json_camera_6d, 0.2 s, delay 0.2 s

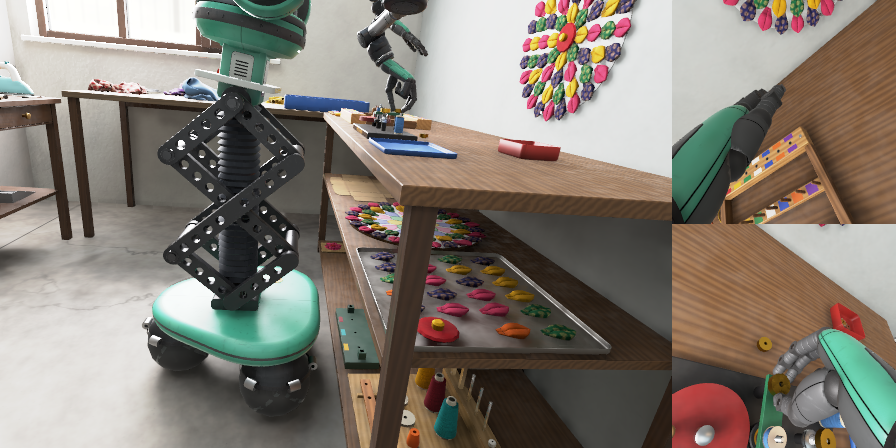R 191 -354 1215, -8 95 31, 98 14 -17, 16, tips 9 31 123, 23 62 125, 5 63 125, -10 42 56, -22 42 51. L 224 -610 1453, -9 94 32, -99 -6 -10, 29, tips 56 -104 74, 27 -143 97, 5 -153 102, -18 -145 97, -39 -121 88. Base. Camera 916, 9 -95 -31
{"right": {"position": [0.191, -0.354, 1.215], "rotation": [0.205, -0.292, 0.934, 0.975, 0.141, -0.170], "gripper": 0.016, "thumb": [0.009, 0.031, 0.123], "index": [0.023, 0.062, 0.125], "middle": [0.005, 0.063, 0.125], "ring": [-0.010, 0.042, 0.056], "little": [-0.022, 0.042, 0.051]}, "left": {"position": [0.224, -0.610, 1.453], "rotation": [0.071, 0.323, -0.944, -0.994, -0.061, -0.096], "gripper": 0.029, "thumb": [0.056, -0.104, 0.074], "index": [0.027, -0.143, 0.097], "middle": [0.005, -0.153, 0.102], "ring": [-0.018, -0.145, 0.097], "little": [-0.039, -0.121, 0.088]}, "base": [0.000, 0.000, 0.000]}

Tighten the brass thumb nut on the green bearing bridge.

{"right": {"position": [0.192, -0.356, 1.217], "rotation": [0.289, -0.279, 0.916, 0.953, 0.174, -0.248], "gripper": 0.000, "thumb": [0.026, 0.082, 0.090], "index": [0.019, 0.032, 0.111], "middle": [0.005, 0.036, 0.111], "ring": [-0.010, 0.043, 0.056], "little": [-0.021, 0.041, 0.052]}, "left": {"position": [0.223, -0.610, 1.454], "rotation": [0.071, 0.322, -0.944, -0.994, -0.061, -0.096], "gripper": 0.030, "thumb": [0.056, -0.104, 0.074], "index": [0.027, -0.144, 0.096], "middle": [0.005, -0.153, 0.102], "ring": [-0.018, -0.145, 0.097], "little": [-0.040, -0.123, 0.085]}, "base": [0.000, 0.000, 0.000]}
